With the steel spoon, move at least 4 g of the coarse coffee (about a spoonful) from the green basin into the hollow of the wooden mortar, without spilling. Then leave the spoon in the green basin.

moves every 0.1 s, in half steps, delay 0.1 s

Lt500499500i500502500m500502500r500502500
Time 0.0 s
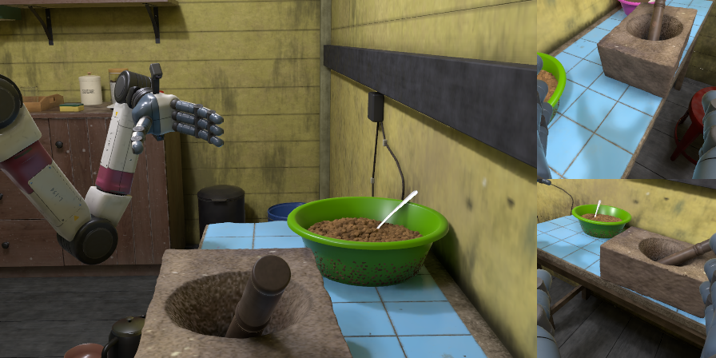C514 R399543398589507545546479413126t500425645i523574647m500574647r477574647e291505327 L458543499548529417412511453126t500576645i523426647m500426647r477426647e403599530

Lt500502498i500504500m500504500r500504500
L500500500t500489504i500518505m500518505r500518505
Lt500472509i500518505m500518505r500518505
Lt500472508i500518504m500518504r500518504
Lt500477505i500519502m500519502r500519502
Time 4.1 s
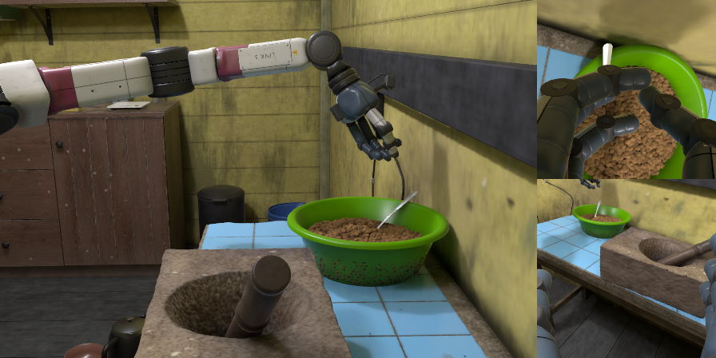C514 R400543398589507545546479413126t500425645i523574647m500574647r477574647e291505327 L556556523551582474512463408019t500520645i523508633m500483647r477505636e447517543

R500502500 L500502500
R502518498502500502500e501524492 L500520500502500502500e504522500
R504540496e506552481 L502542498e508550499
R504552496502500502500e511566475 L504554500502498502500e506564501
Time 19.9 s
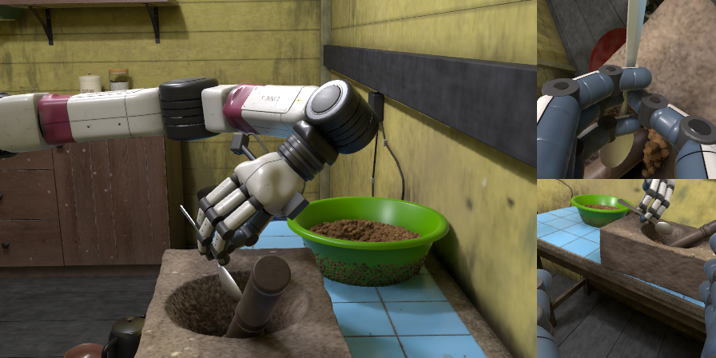C514 R400555397589508545546481413126t500425645i523574647m500574647r477574647e293523321 L478566422428569493547556569000t500509644i523508634m500493645r477507636e466529484

hold
hold
L505488506501508494500
L512476515503514486500e497462492
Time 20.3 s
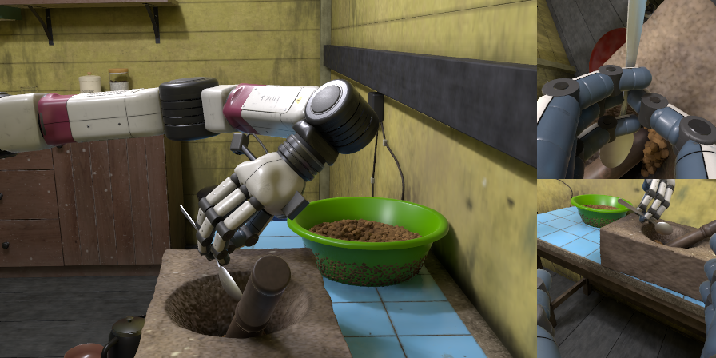C514 R400555397589508545546481413126t500425645i523574647m500574647r477574647e293523321 L478566422428570493547555569000t500509644i523508634m500493645r477507636e466529484

L516466522502520480500e492440497
L521462530502524478500e488434499
L528466541503524476500e486438505
L536474553503524476500e488448515
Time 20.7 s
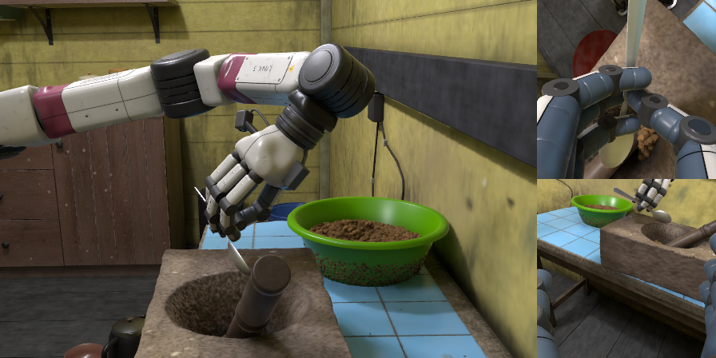C514 R400555397589508545546481413126t500425645i523574647m500574647r477574647e293523321 L483559428439579504565546561000t500509644i523508634m500493645r477507636e465519483

L543484566503526476500e491462525
L550494575503526476500e495474533
L557500581503524476500
L557500585501524476500
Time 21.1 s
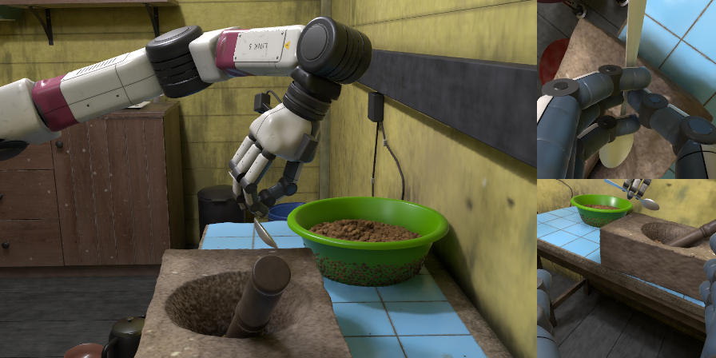C514 R400555397589508545546481413126t500425645i523574647m500574647r477574647e293523321 L493556442456588516581532548000t500509644i523508634m500493645r477507636e463510489

L557500587501524476500
L559502586503524476500
L559504584503524476500
L557502585503524476500
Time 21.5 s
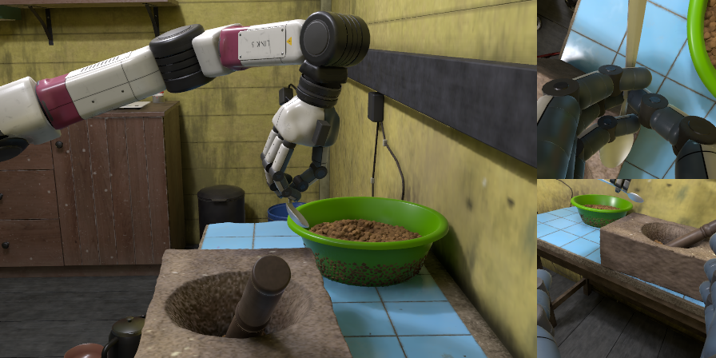C514 R400555397589508545546481413126t500425645i523574647m500574647r477574647e293523321 L505557461475594523593517533000t500509644i523508634m500493645r477507636e462509500

L557500585503524476500
L557502585503524476500e490504557
L559502584501524476500e484506558
L559502584501522476500
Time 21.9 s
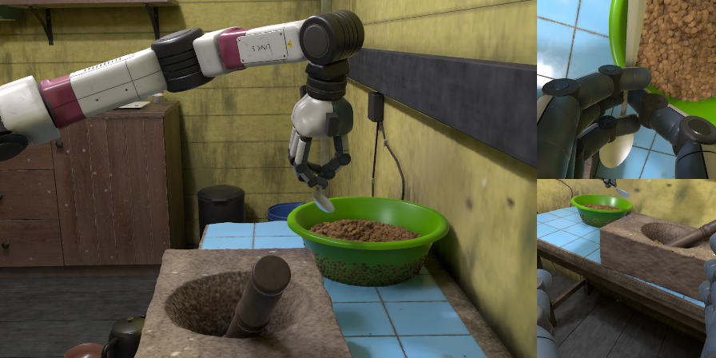C514 R400555397589508545546481413126t500425645i523574647m500574647r477574647e293523321 L518557479496596527599500517000t500509644i523508634m500493645r477507636e460510512

L559506584503522476500
L559508584503522476500
L557510585502520478500
L559516584502518480500
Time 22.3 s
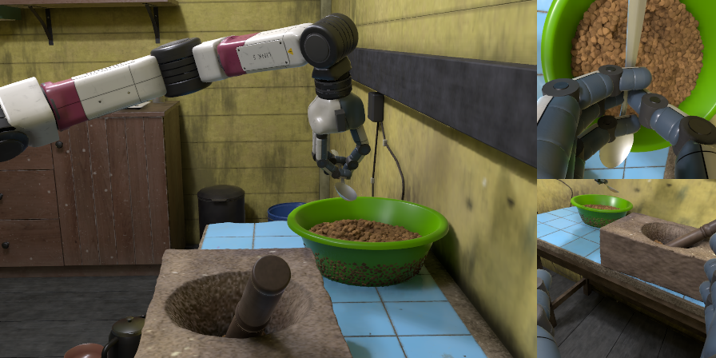C514 R400555397589508545546481413126t500425645i523574647m500574647r477574647e293523321 L531558497516595528599484501000t500509644i523508634m500493645r477507636e457514524

L559518584502518482500e488540543
L557520583502518482500e490542539
L550526575504514483500e487536531
L543532562507512485500
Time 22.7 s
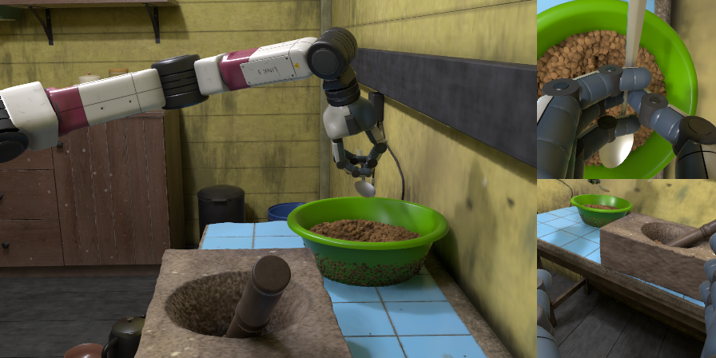C514 R400555397589508545546481413126t500425645i523574647m500574647r477574647e293523321 L543562514530592526595472488000t500509644i523508634m500493645r477507636e455521532

L531542545509510487500
L521550528511506491500
L511556509512502495500
L504556496512500497500
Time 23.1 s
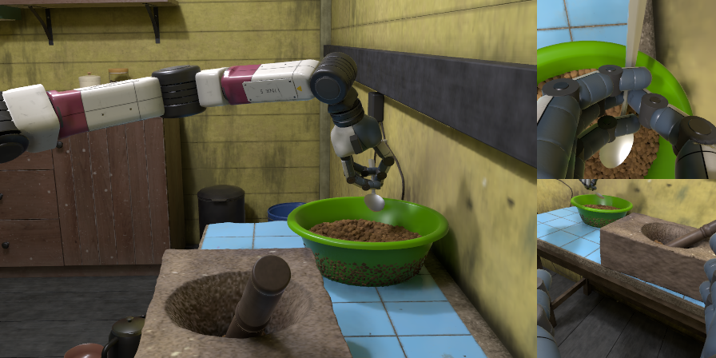C514 R400555397589508545546481413126t500425645i523574647m500574647r477574647e293523321 L549571522538587530592467480000t500509644i523508634m500493645r477507636e454526535

L499548490508500497500
L499538488
L498530484
L496524482496500500500
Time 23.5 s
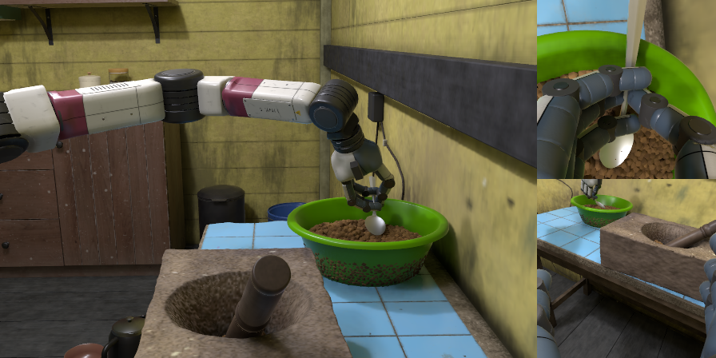C514 R400555397589508545546481413126t500425645i523574647m500574647r477574647e293523321 L549581520539585534592466478000t500509644i523508634m500493645r477507636e454528535

L498520482494500501500
L498518484494500501500
L499516486
L499512488496500500500
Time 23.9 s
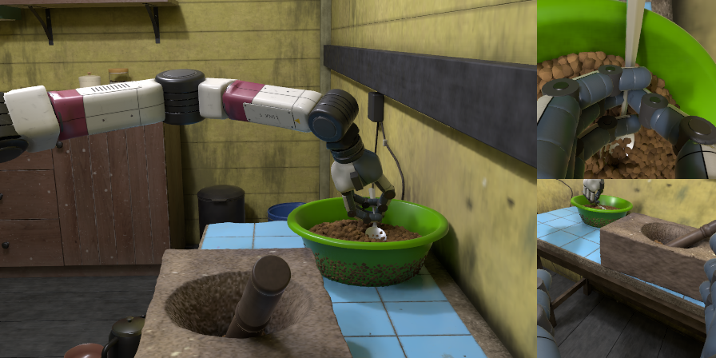C514 R400555397589508545546481413126t500425645i523574647m500574647r477574647e293523321 L549585517539586531592466479000t500509644i523508634m500493645r477507635e455529534

L499508494
hold
hold
Lt500498500i500499499m500507497r500498501
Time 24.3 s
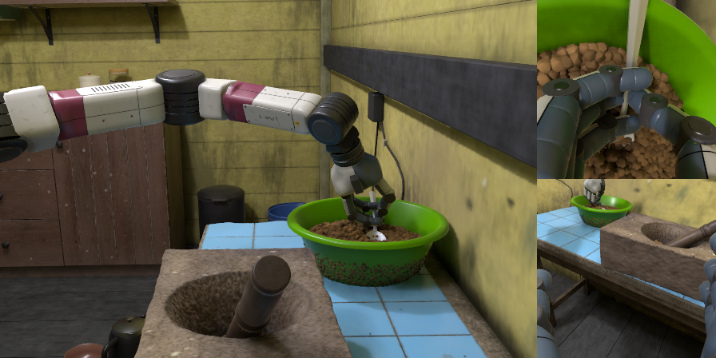C514 R400555397589508545546481413126t500425645i523574647m500574647r477574647e293523321 L549586515539587530592466480000t500509644i523509634m500494645r477507635e455529533

Lt500497500i500499498m500510495r500497501
Lt500495499m500512493r500496502
Lt500494498i500498499m500514492r500494503
Lt500492497i500497502m500515492r500492505
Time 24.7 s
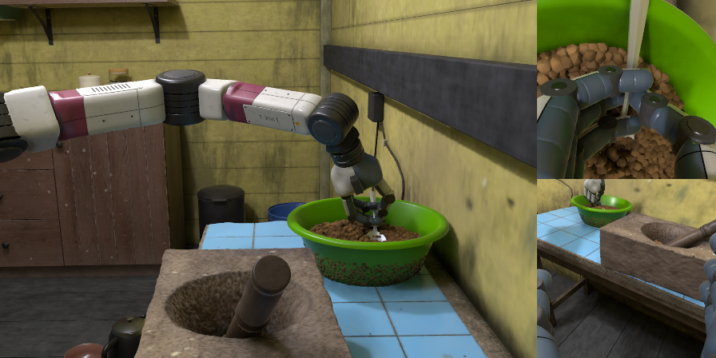C514 R400555397589508545546481413126t500425645i523574647m500574647r477574647e293523321 L549587515539587530592466480000t500509645i523509631m500495644r477507634e455529534

Lt500512499i500497504m500492499r500491506
Lt500511498m500493499r500491507
L500500500t500509496i500499504m500493499r500491506
Lt500512500i500500503m500493498r500494504
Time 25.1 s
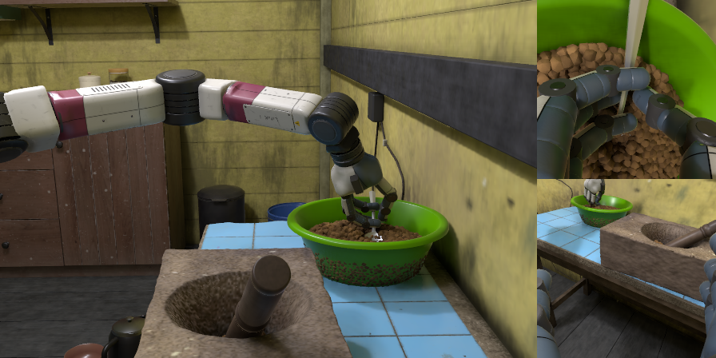C514 R400555397589508545546481413126t500425645i523574647m500574647r477574647e293523321 L549586515539587530592466480011t500516644i523507634m500487644r477503638e455529534

Lt500507502i500502502m500492499r500498501
Lt500504503i500503499m500490500r500503498
Li500503496m500486502r500507494
hold
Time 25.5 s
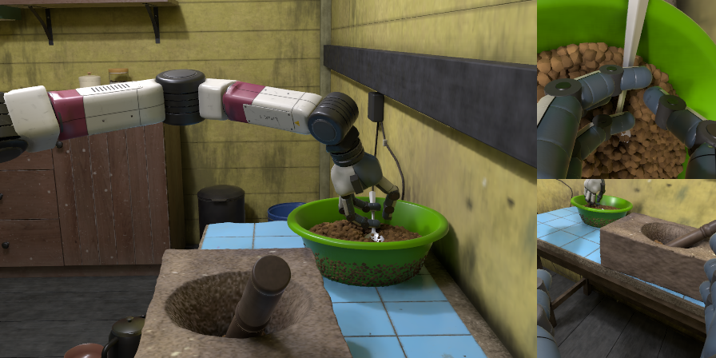C514 R400555397589508545546481413126t500425645i523574647m500574647r477574647e293523321 L549586515539587530592466480028t500524645i523509635m500478643r477503638e455529534

Lt500499500i500498499m500494502r500503498
Lr500500501
Li500498501r500499502
Li500497502r500499501
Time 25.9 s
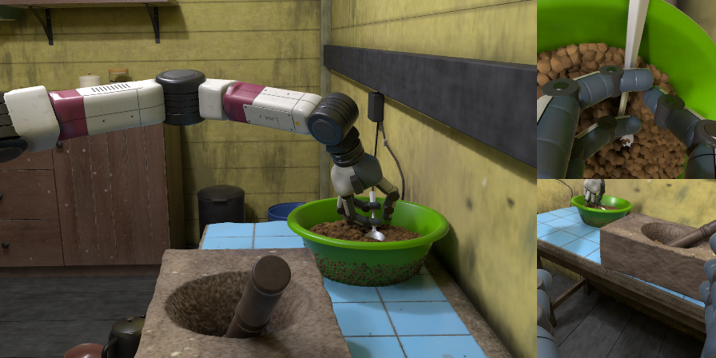C514 R400555397589508545546481413126t500425645i523574647m500574647r477574647e293523321 L549586515539587530592466480036t500523645i523509632m500469645r477507635e455529534

hold
Li500496503
Li500496503
Li500496503
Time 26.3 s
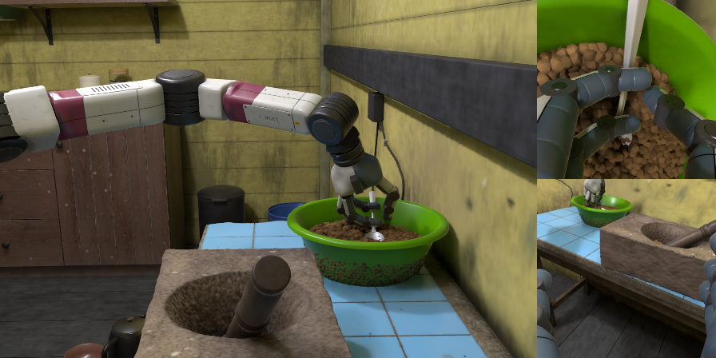C514 R400555397589508545546481413126t500425645i523574647m500574647r477574647e293523321 L549586515539587530592466480036t500523645i523508633m500469646r477506636e455529534

Li500497503
Li500498502
L496494498i500499502
L489484495i500500501
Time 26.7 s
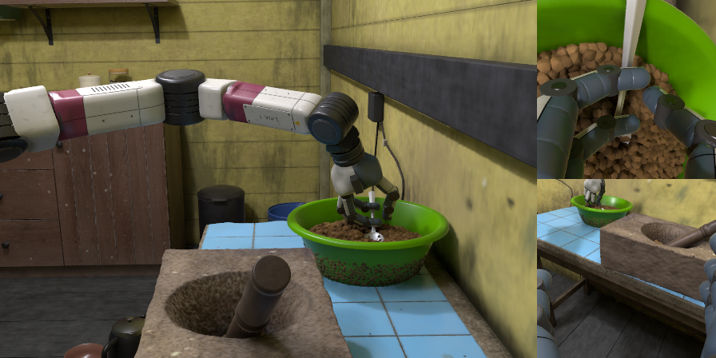C514 R400555397589508545546481413126t500425645i523574647m500574647r477574647e293523321 L548586515539587530592466480036t500523645i523507634m500470646r477506636e455529533

L483470490i500502499
L480458486i500502498
L487468487m500500501
L495486494
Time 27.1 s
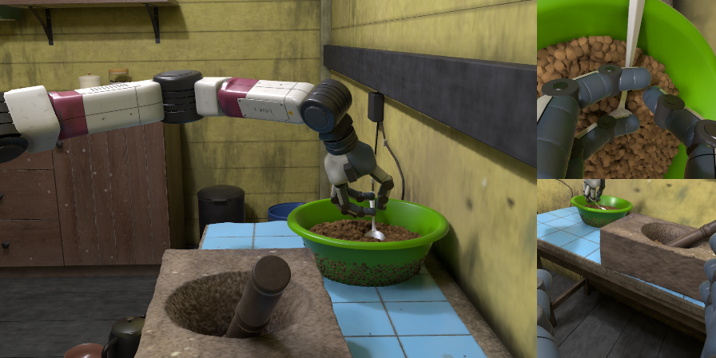C514 R400555397589508545546481413126t500425645i523574647m500574647r477574647e293523321 L545579513539587530592465480036t500523645i523508634m500469646r477506636e454529536

hold
L500500500
hold
hold
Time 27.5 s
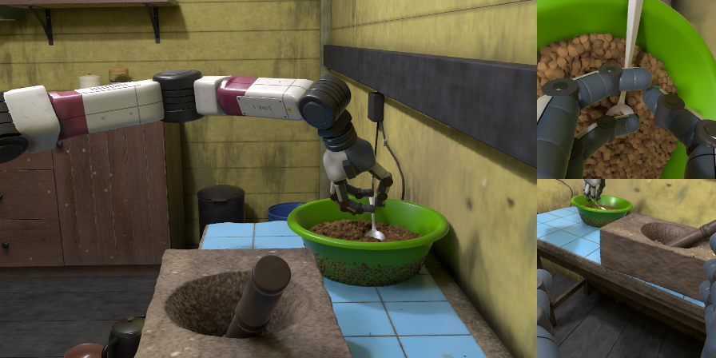C514 R400555397589508545546481413126t500425645i523574647m500574647r477574647e293523321 L545579513539587530592466480036t500523645i523509633m500469646r477506636e454528536

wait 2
L490484497t500504500i500467513m500505500r500469511
L479466492t500513500i500460513m500497500r500462511
L469450489t500516500i500465510m500492500r500467508
L465444488i500477503r500478502
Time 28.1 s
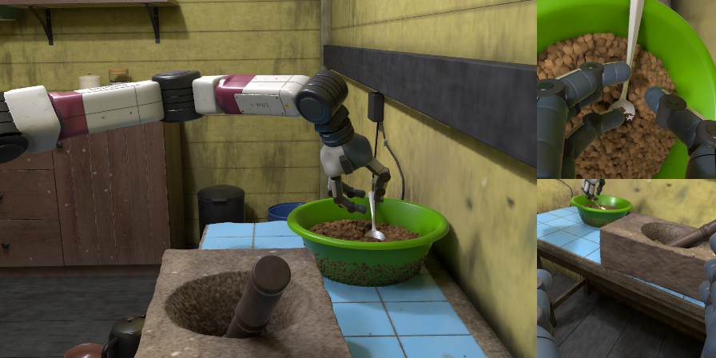C514 R400555397589508545546481413126t500425645i523574647m500574647r477574647e293523321 L543575512539587530592466480038t500527645i523486644m500471646r477484645e453529537

L462442486
L464442486500500502500i500493500
L469448489
L473458491
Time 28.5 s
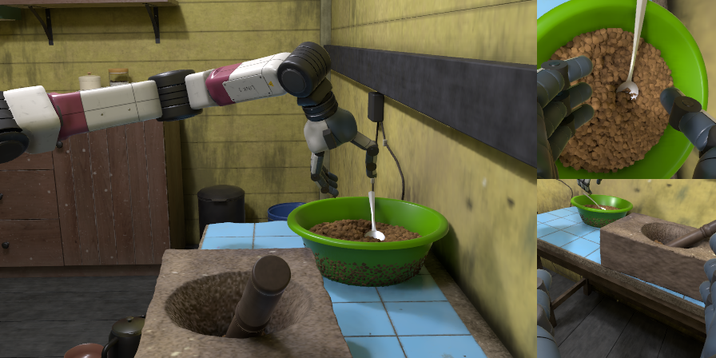C514 R400555397589508545546481413126t500425645i523574647m500574647r477574647e293523321 L535563509539587530592465480058t500538645i523464647m500463646r477463647e451529540

L485476495
L496492498
L500500500
hold
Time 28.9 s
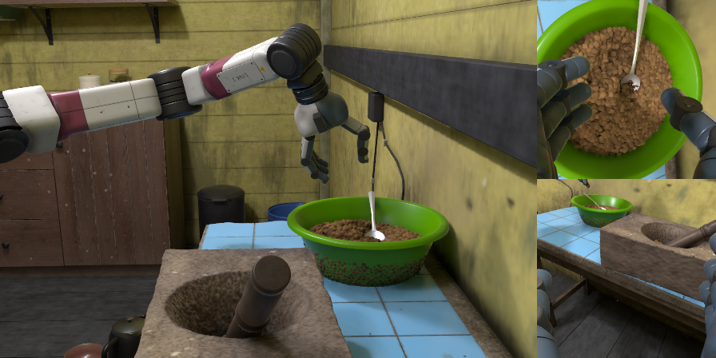C514 R400555397589508545546481413126t500425645i523574647m500574647r477574647e293523321 L531557508539587530592466480059t500539645i523462647m500463646r477463647e450528541

hold
hold
hold
hold
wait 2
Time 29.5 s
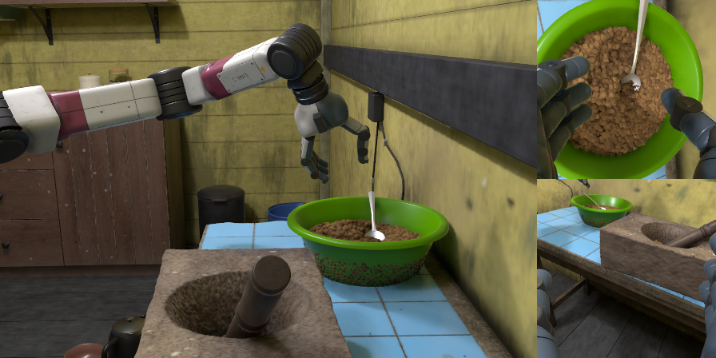C514 R400555397589508545546481413126t500425645i523574647m500574647r477574647e293523321 L531557508539587530592466480059t500539645i523462647m500463646r477463647e450528541

hold
hold
hold
hold
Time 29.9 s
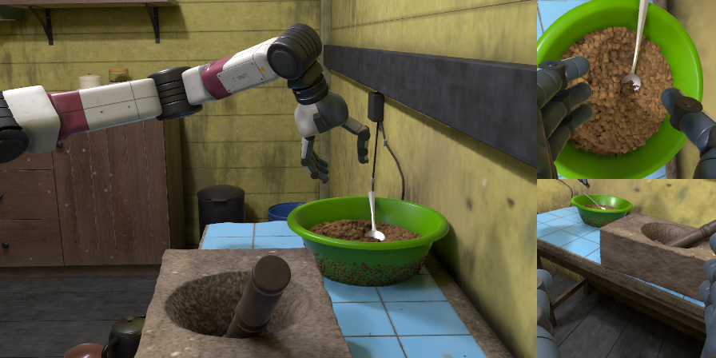C514 R400555397589508545546481413126t500425645i523574647m500574647r477574647e293523321 L531557508539587530592466480059t500539645i523462647m500463646r477463647e450528541

hold
hold
hold
hold
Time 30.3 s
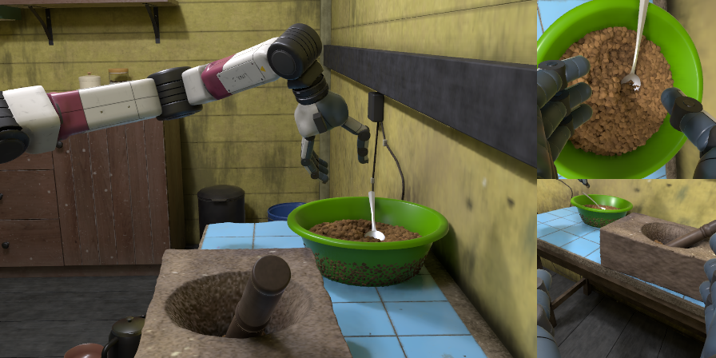C514 R400555397589508545546481413126t500425645i523574647m500574647r477574647e293523321 L531557508539587530592466480059t500539645i523462647m500463646r477463647e450528541

done
